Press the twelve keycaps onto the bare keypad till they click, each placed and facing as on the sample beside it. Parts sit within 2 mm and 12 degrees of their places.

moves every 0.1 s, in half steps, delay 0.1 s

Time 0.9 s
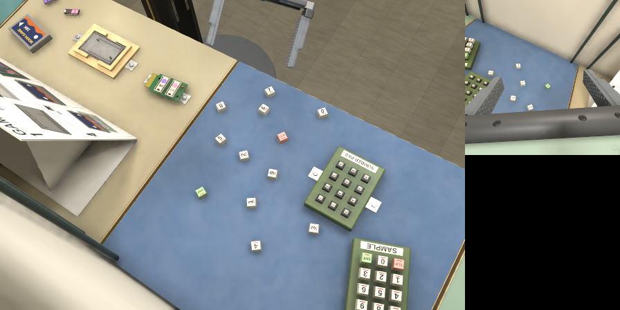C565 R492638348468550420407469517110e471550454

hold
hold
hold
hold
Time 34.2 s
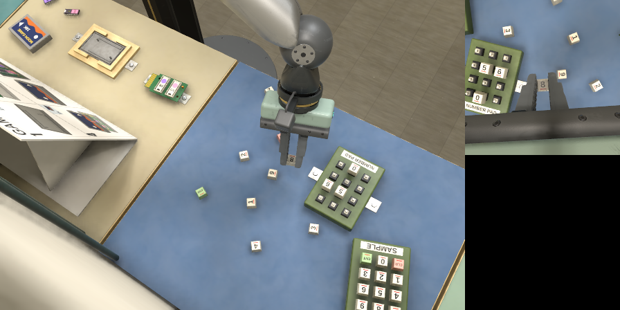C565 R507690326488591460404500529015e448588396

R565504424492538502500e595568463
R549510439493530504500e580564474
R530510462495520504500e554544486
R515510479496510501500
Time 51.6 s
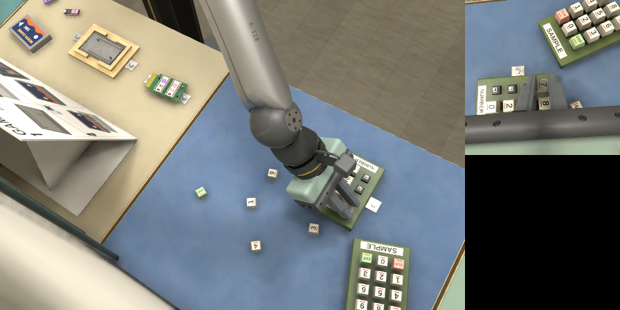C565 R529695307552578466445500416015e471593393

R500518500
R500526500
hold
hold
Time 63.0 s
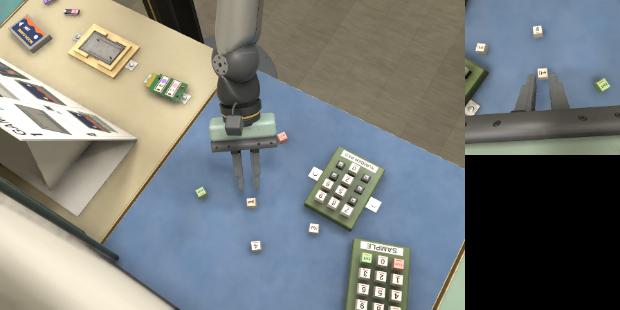C565 R486696320503576435400500496017e496580412

R502520480
R503526474
R501526477
R499520484
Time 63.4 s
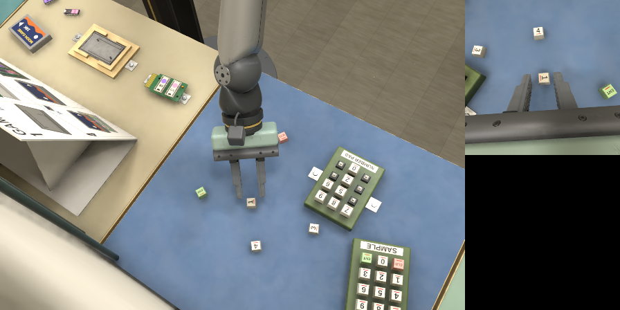C565 R486700317503576435400500496030e497584409

R502514491
R501506496
hold
hold
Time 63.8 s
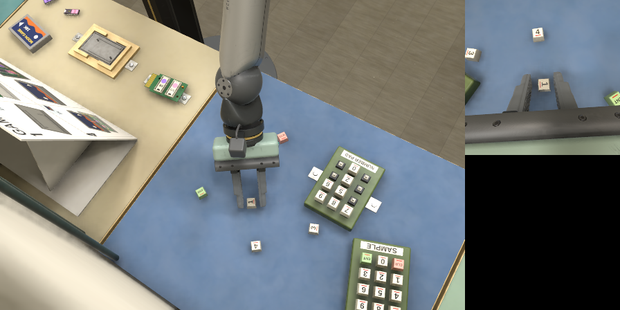C565 R486703314503576435400500496030e497587406

hold
R500500500500498500470
hold
hold
hold
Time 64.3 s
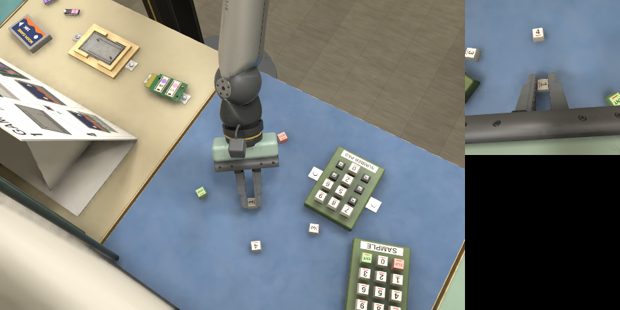C565 R486703314503576435400500495015e497587406

R500494500
R500484500
R504470501498498501500
R513458502498494501500
R534452502498482501500
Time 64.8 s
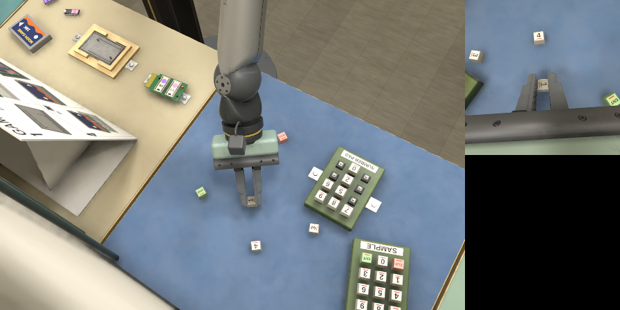C565 R486700314503576435400500495015e496584408

R555452502496470499500
R575464505493460498500
R590480506495452497500
R595492505498448499500
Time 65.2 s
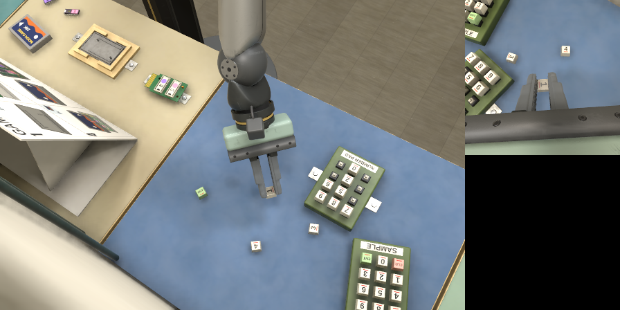C565 R498690315517574435403500474015e490577411

R595498505498448499500e450506473
R598500508502448499500e453514468
R596500507504448501500e477520471
R588504507505452503500e506526477
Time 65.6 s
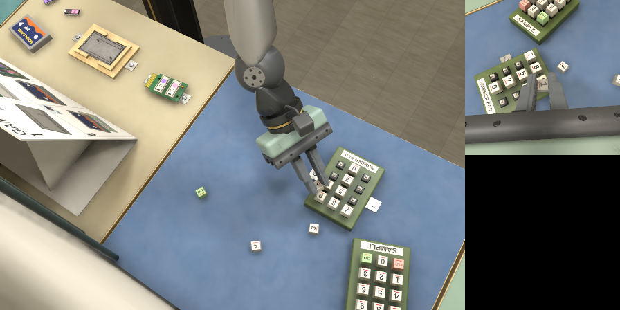C565 R519689316541573445420500439015e481578407

R573510505504458505500
R552512505503470503500
R530512503502484501500
R513508502501492502500
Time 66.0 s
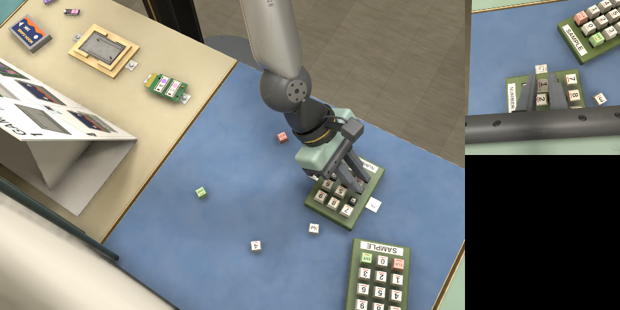C565 R535691318553576462442500418015e485584403

hold
hold
hold
hold
R499506498
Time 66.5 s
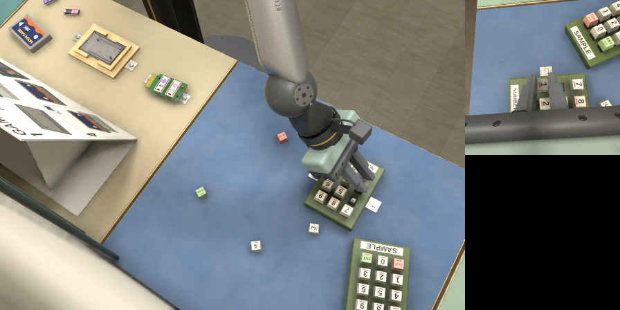C565 R537692318554576464445500416015e486585402

R498514499
R498516499
R500514500
R502516501
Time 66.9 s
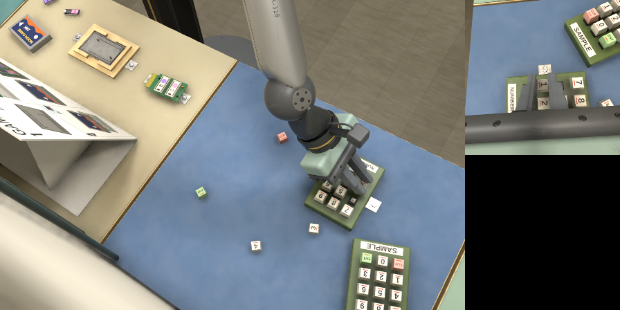C565 R536694318554576464445500416015e486587401

R500518500
R500518500
R500526500
R500526500
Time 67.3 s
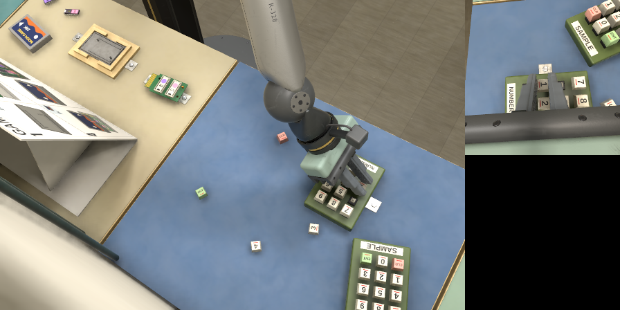C565 R536696318555575464445500416015e485588400

R500524500
R500512500
R500500500
R500498500
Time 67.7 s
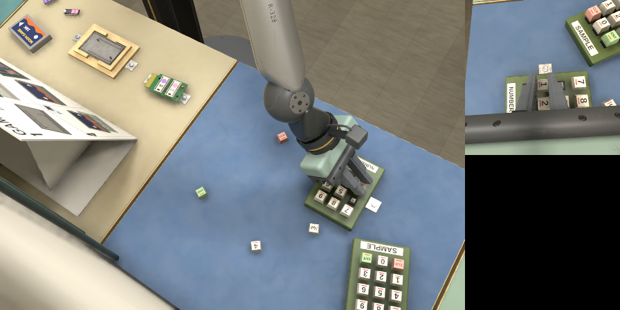C565 R536696318555576464445500416015e485588400

hold
hold
R500498500500500500510
R500498500500500500504
hold
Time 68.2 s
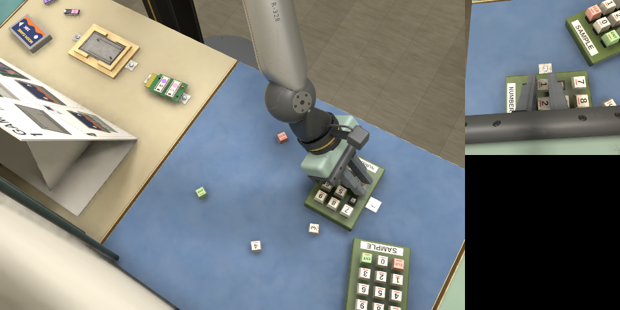C565 R536696318554576465445500416020e486588400

hold
R500496500
R500488500
R500480500
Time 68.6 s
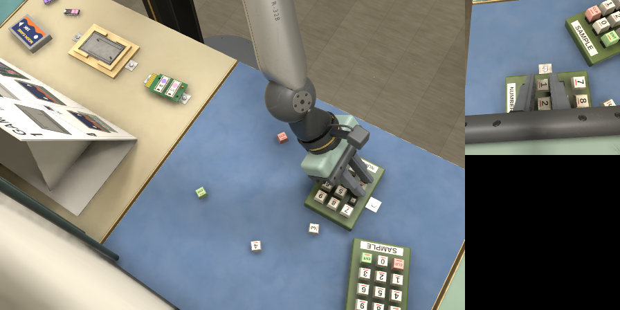C565 R536695318554576465445500416019e486587401

R498476499500504500500
R490478495500514500500
R482486489500526500500
R476496482500538500500
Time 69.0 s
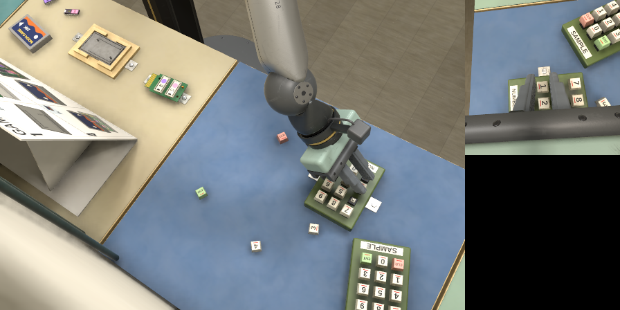C565 R535690317552576462441500419019e486584403

R471500480499548498500
R466500479500554500500
R462500478500554500500
R465500479498556501500
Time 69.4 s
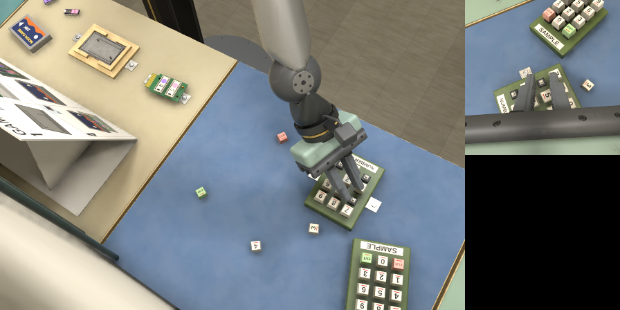C565 R529690313537576447417500444019e487582405

R463500480501556502500
R465500479500556500500
R461500476498556501500
R471500481498550501500
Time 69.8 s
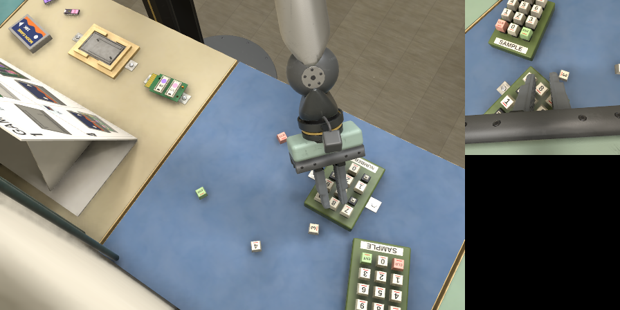C565 R520690308512576436402501483019e497583409

R472502483500542500500
R478506488500532500500
R489506493501518502500
R497504497501508502500
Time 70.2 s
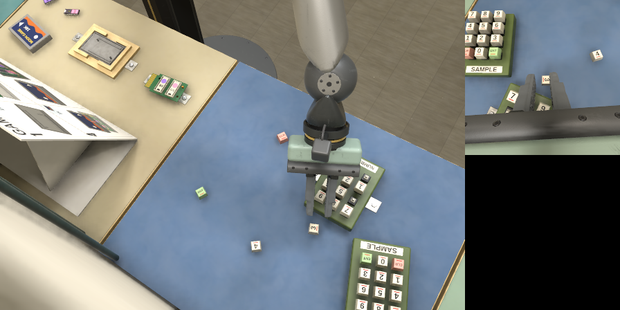C565 R515691305491576436401501515019e501587409

hold
hold
hold
hold
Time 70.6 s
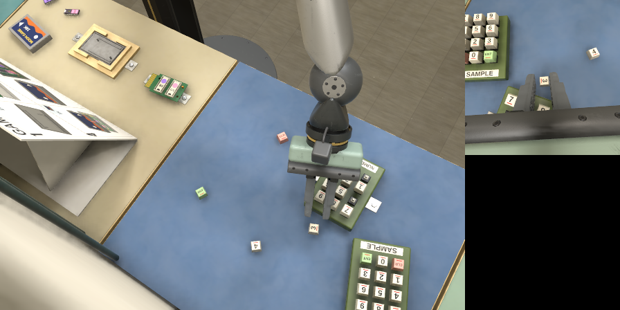C565 R514691304488576436402500518019e502588408

R499508496498500501511
R498520492
R498532488
R496536487
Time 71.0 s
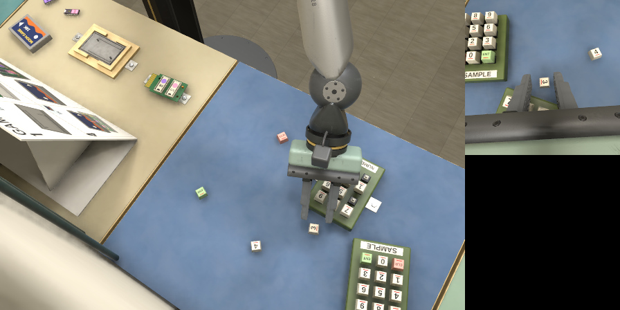C565 R514694303488575436402500518030e503590408

R497536489
R497532490
R498524494
R499516498
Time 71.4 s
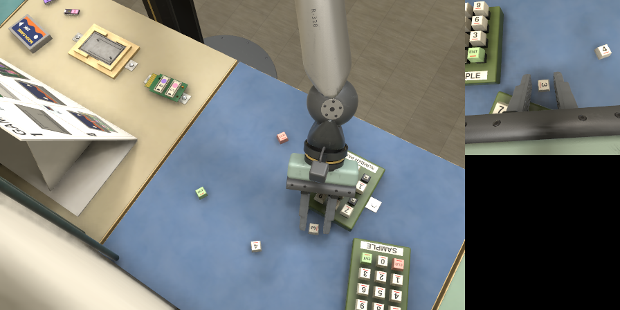C565 R513701301488576436402500518030e505596405

hold
R500502500
hold
hold
R500500500500500500470
